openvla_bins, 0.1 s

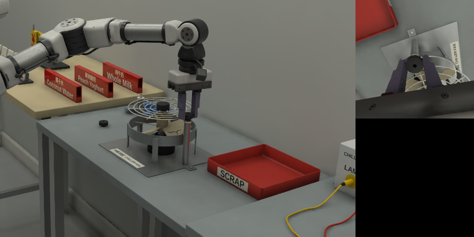R 28 -13 1612, -5 94 32, -86 12 -50, 29. Camera 667, 5 -94 -33

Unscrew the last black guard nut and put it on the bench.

128 128 128 130 89 115 42
